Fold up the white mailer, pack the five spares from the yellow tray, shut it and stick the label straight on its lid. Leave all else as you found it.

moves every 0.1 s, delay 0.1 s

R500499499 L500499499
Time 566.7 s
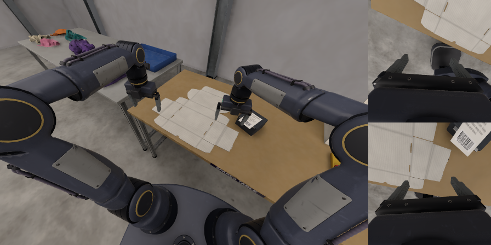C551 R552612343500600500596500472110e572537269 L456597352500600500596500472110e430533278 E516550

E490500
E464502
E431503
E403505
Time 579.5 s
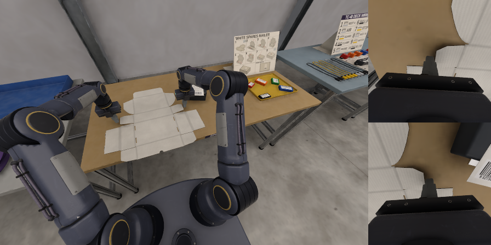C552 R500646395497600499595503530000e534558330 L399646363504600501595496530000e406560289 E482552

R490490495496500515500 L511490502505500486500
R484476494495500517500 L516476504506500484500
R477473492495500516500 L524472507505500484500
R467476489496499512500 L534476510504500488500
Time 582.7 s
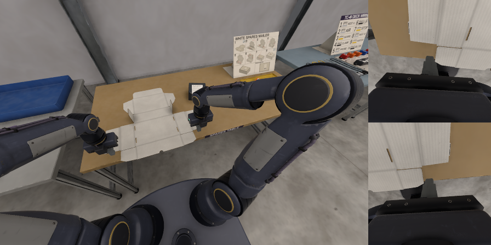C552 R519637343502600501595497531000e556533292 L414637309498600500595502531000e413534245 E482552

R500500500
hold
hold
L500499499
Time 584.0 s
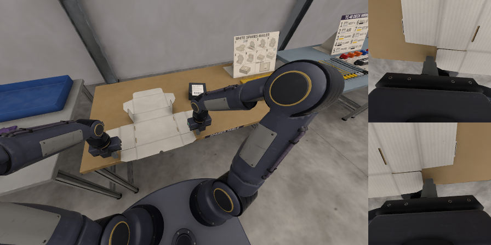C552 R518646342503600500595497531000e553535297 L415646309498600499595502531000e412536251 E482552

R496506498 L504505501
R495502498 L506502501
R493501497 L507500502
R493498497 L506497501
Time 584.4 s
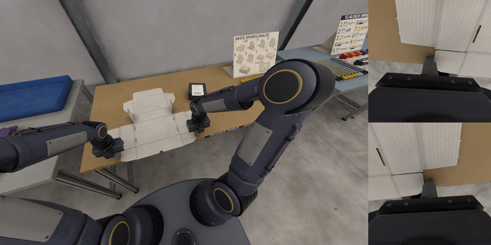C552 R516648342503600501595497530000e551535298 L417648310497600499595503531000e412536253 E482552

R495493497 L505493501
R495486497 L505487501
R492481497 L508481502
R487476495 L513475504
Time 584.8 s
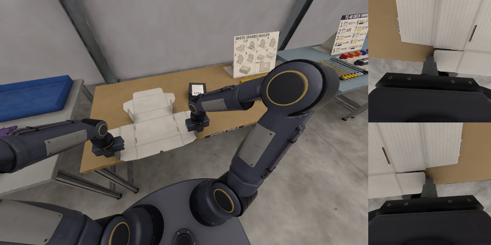C552 R515643342504600501595496530000e553534296 L418643310497600498595504531000e413535250 E482552

R486475495 L515475504
R498492499499499503500 L502493500501500497500
R513514504499500505500 L487514495502500496500
R514526504499500505500 L486526495502500495500
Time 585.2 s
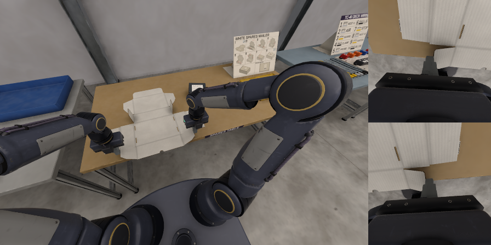C552 R516640342501600500595499531000e555534294 L417640310499600499595501531000e413535248 E482552

R505523500498500506500 L496523497502500495500
R496509497497500510500 L505509500503500490500
R490490496496500515500 L511490503505500485500
R484477494495500516500 L516477505506500484500
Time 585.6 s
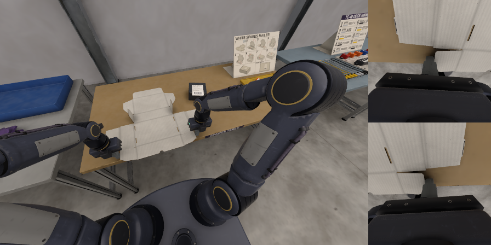C552 R515644341487599496594514530000e557535295 L418644310514599504594486531000e410536247 E482552

R477472492495500516500 L523472507506500485500
R467477489496500512500 L533477510504500489500
R460485486498500507500 L540485512502500493500
R462491487500500501500 L538491512501500498500
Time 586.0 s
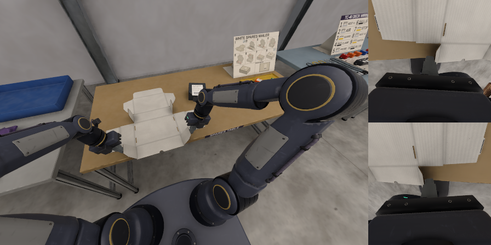C552 R503635338470595490590531529000e559534292 L430635314530595509590469529000e411535244 E482552

R465498487501500498500 L535497510500500502500
R469506489501500495500 L531506509498500505500
R472512490502500494500 L529512509498500506500
R479515492502500495500 L522516507499500505500
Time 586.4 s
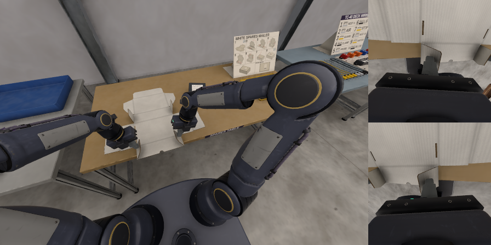C552 R489637333477597492592525530000e552534297 L444637318524597508592475530000e413535252 E482552

R483517492502500496500 L518518504499500504500e504505524
R484516493 L517516504e503506522
R483514494 L517513505500500501500
R489509496 L512509503
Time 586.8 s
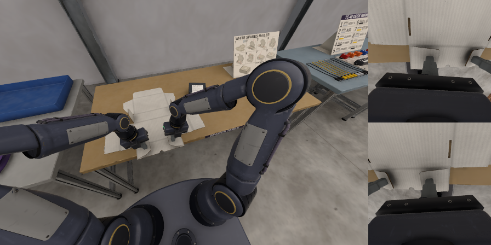C552 R482644331480598494593521530000e543536302 L452644321520598506593479530000e416537261 E482552

R498502499500500500500 L502502500
R510486503501500498500 L490486496499500502500
R523470507501500496500 L478470492498500504500
R533463509502500495500 L468463488499500506500
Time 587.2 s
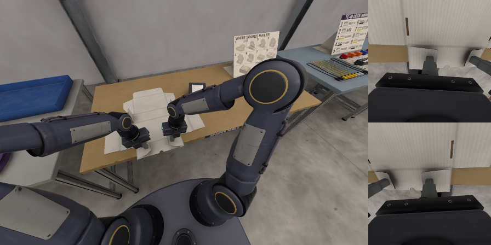C552 R485638332483598495594517530000e547534298 L448638320517598505594483531000e416535256 E482552

R538468513502500494500 L462468488498500506500
R542481523502500493500 L452481493498500507500
R544494533502500493500 L444494500497500507500
R543504541502500494500 L441504508498500506500
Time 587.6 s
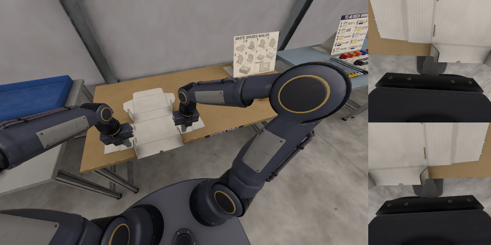C552 R503630342492600498595508531000e554533293 L428630317507600503595492531000e414534248 E482552

R541509546502500495500 L440509513498500505500
R539511549501500495500 L440511517499500504500
R537511550501500496500 L441511518499500504500
R536511550502500496500 L442511518499500504500
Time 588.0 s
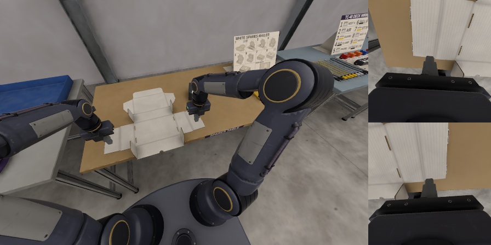C552 R520634362499600499595501531000e552537302 L402634324501600500595499531000e409538255 E482552

R534511546502500496500 L445511517499500504500
R521507528 L466507511
R507502509 L489502503
hold
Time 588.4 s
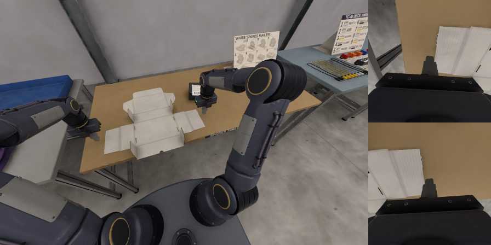C552 R529638375502600500595498531000e551541310 L387637329498600499595502531000e405542262 E482552

hold
L501499500
hold
L501499500
R500499499
L501499500
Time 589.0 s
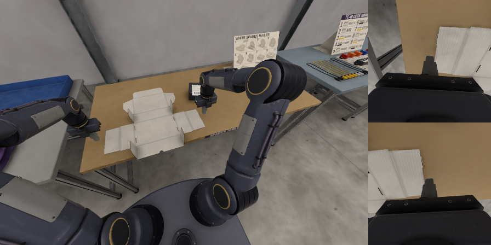C552 R529637375502600501595497531000e551541310 L387637329498600499595502531000e405542262 E482552

hold
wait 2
R500511499 L501512499
R499523499 L502523500
R499525499 L501525500
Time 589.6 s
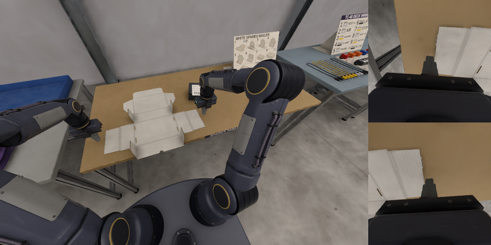C552 R529642375502600500595497531000e550542312 L387642329498600499595502531000e404543264 E482552

R499519499 L501518500
R498510498 L502510499
R498504498 L503504500
R495501497 L505501501
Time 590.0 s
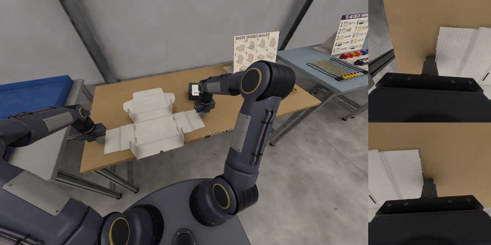C552 R528648375503600501595497531000e549544315 L388648330498600499595502531000e404545267 E482552

R492501497 L507500502
R492498497 L507497502
R495494498 L505493501
R495488497 L505487501
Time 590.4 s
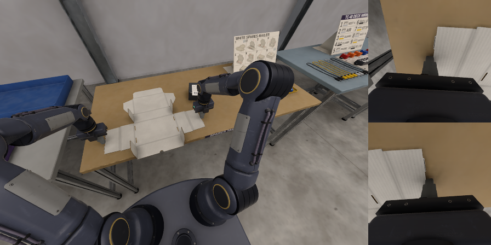C552 R527647375503600501595497530000e549543314 L389647330497600499595503531000e405544266 E482552

R493483496 L507483501
R489478496 L511479503
R485475495 L515475505
R481476493 L519476506
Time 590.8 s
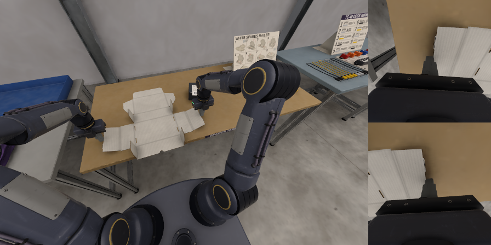C552 R525638374504600501595496530000e549541310 L391638331497600499595504531000e407542264 E482552

R479479492 L521479506
R482487494 L518486505
R490493496 L511493503
R506498501500499503500 L494498498501500498500
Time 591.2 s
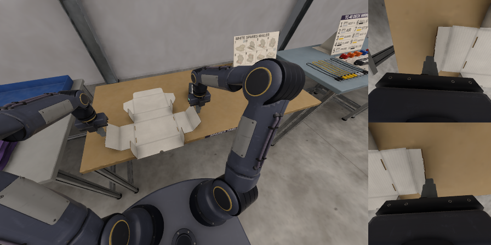C552 R519632372503600501595496530000e548539308 L397632333497600499595503531000e409540263 E482552

R520502506499499504500 L484499494501500497523
R525510507499500504500 L501490499
R521518506499500504500 L529481509501500499540
R512526503499500503500 L551485516501500500540
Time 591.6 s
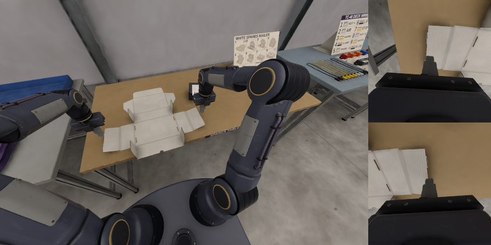C552 R528636375498600499595502531000e552541310 L399628333500600500595500531000e409540261 E482552

R503528500 L559495518500500500540
R499518498 L560501519500500500540
L561503519500500500533
R500499499 L555511517
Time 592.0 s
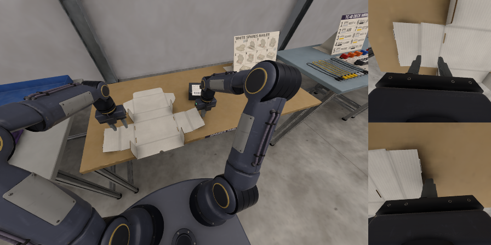C552 R528644375497600499595503531000e551543313 L425627342499600500595501531058e416540269 E482552

L549522515
L538535512
L527540508
L513527503e502510517
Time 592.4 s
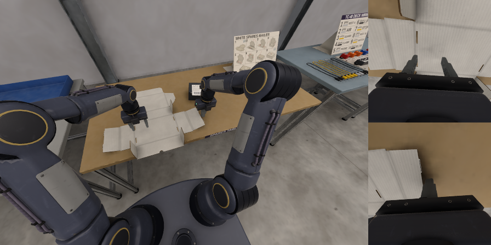C552 R528644375497600499595503531000e551543313 L442641347499600499595501531062e423544281 E482552

L504510500
L499500499
hold
hold
hold
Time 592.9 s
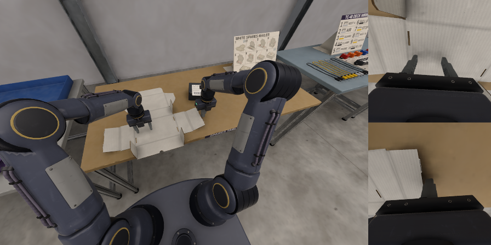C552 R528644375497600499595503531000e551543313 L443644347500600500595500531062e423546282 E482552

L499499499
L498499498
hold
hold
hold
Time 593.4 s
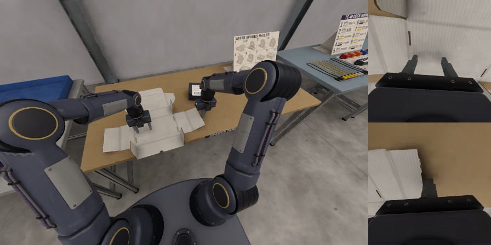C552 R528644375497600499595503531000e551543313 L442643347500600500595500531062e422545282 E482552

R499505499 L500506500
R498510499 L500513500
R496507499500500502500 L500514500
R493498497499500504500 L500511499
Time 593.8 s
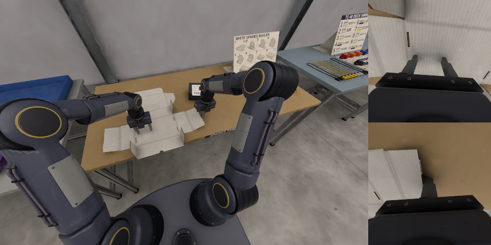C552 R527647375496600499595505531000e551544314 L442647347500600500595500531062e422547284 E482552

R490488496497500508500 L500508499
R487481496496500512500
R483479495496500514500
R478480493496500513500
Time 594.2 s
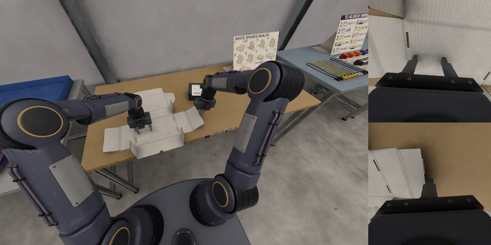C552 R522641374481598494593520530000e555544313 L442647348500600500595500531062e422547285 E482552

R473483491497500511500
R470486490498500507500
R470482490
R470478490
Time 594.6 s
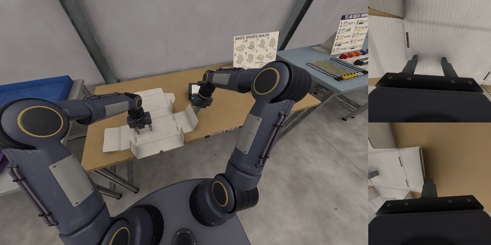C552 R511633370470595491590531529000e555542311 L442647348500600500595500531062e422547285 E482552

R467476489501500498500
R462478487501500496500
R458484486501500496500
R456492485
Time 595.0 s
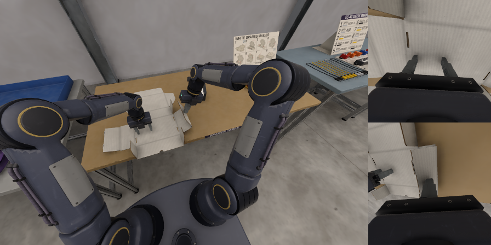C552 R496625365475596492592527529000e549540308 L442647348500600500595500531062e422547285 E482552

R457502485501500498500
R460511486501500498500
R465518488
R471521490e485508512
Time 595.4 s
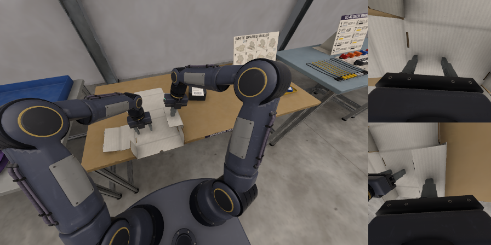C552 R479628360477597493592524530000e541540311 L442647348500600500595500531062e422547285 E482552

R480519493
R491510496
R500490499500500498500
R505470501501500496500
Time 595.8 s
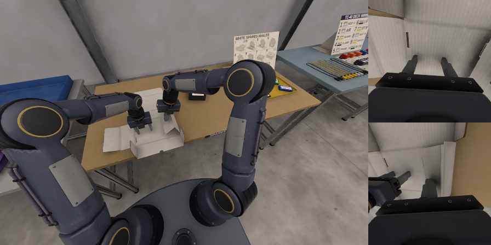C552 R473631358478597493593523530000e538541312 L442647348500600500595500531062e422547284 E482552

R501457500502500494500
R494456498503500492524
R494472498504500490500
R500493500503500489540 L498504499500500500466
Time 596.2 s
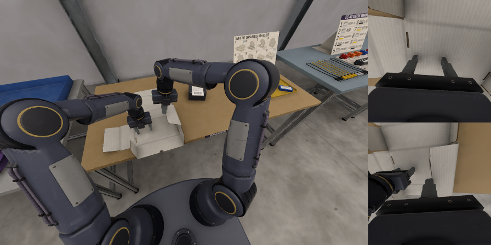C552 R472615357489599497595511530000e535539308 L442647348500600500595500531062e422547285 E482552

R503511501502500491540 L491483496
R503521500502500494540 L480460492500500500460
R502525498502500497540 L469450488501501500462
R502526499501500498500 L458457485501500499469
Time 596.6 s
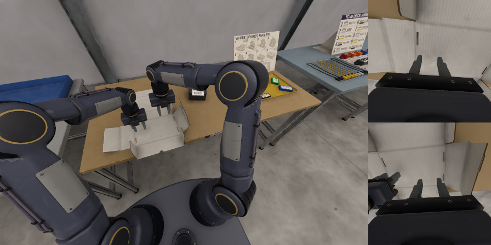C552 R473623357499600500595501531051e530540309 L434633345500600501595500531025e419542275 E482552

R501526500 L448477482500500499500
R501526500 L440494480500500499489
R501526499 L435501478500500499500
R500525499 L437503478500500499500
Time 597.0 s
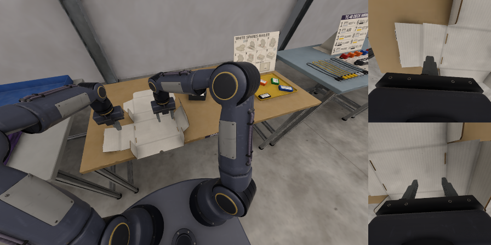C552 R473634357500600499595500531062e528542312 L410628337502600501595498531000e411540264 E482552

R501525500 L441509480500500499500
R501524499 L449519483
R501514499 L470533489
L490540495
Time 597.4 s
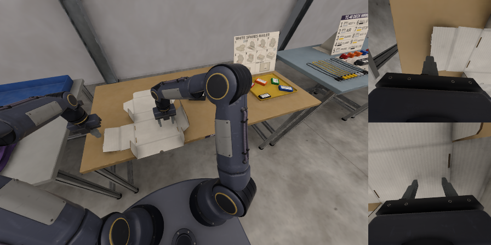C552 R474643357500600500595500530062e526545315 L389637330504600501595496531000e405542262 E482552

R501500500 L500527499
L501509499
hold
R500499499
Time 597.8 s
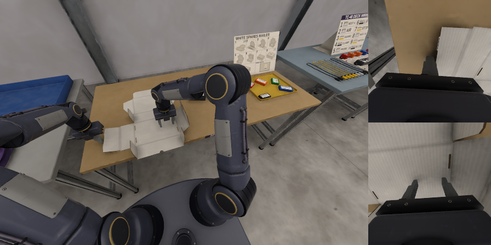C552 R474643358500600500595500530062e526545315 L388644330503600501595497531000e403544264 E482552

L501499500
hold
L502499500
L502499500
hold
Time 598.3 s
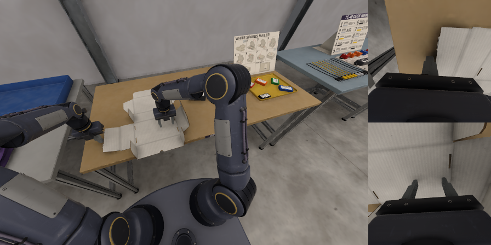C552 R473643357500600500595500531062e526545315 L389644330503600501595497531000e403544264 E482552

hold
R501506499 L501506500
R501513499 L502510500
R501514500 L505506500501500498500
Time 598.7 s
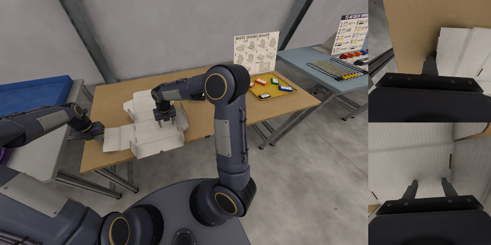C552 R474646357500600499595500531062e525545315 L389646330503600501595497531000e403545266 E482552

R500510500 L508498501502500496500
R501509499 L511489503503500492500
L514483505504500488500
L518481506504500486500
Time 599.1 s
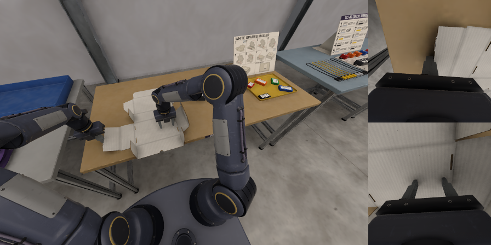C552 R474647358500600500595500530062e525546316 L392643332514599505594485531000e401545264 E482552

L523481508504500487500
L528484509504500489500
L531486510503500492500
L530482509
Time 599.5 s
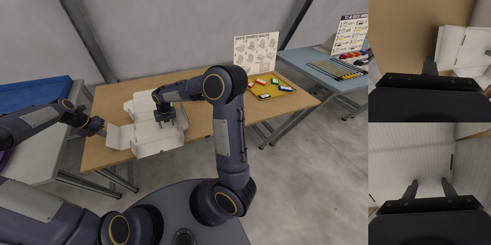C552 R473647358500600500595500531062e524546316 L402636335529595510590469530000e401544261 E482552

L529478509500500500500
L532476510499500503500
L537477512499500504500
L541483513499501503500
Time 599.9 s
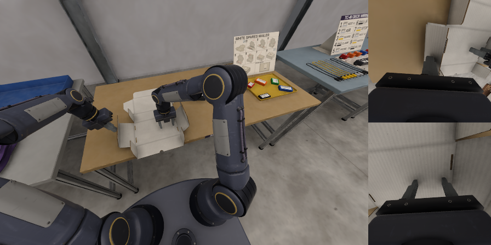C552 R473647358500600500595500531062e524546316 L415627339527596509591472530000e406541262 E482552

L544491514499500502500
L543501514499500502500
L541509513500500502500
L535516511
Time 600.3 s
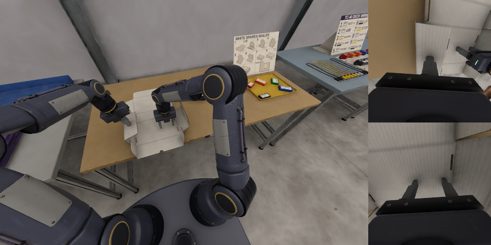C552 R473647358500600500595500531062e524546316 L433626345523597508592475530000e412541268 E482552

L529521509
L519519506
L510510503
L502490500499500502500
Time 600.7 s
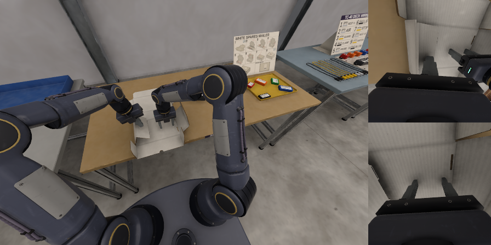C552 R473647358500600500595500531062e524546316 L443632348523597508592475530000e414543274 E482552

L497470499498500504500
L501458500498500507500
L505454500498501508510
L502458492498507509508
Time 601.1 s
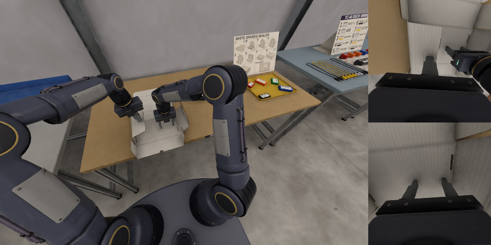C552 R473647358500600500595500531062e524546316 L443617348515599505594485530000e419540271 E482552

R500505499 L494465483498513510521
R495489498 L494478480500522507500
R490472496500498500503 L497492481501529504536
R487466494502490502500 L499498480502532503500
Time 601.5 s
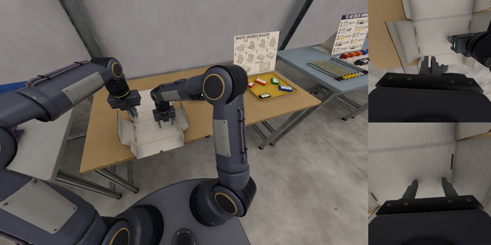C552 R471642357500600499595500532062e524544314 L441607340505600502600495500013e419537264 E482552

R487473494502481503506 L500498480502532502537
R488485495502475504500 L500498481501532502500
R489494496502472504504 L499499482501532502523
R490499495502472504500 L500499482502532502500
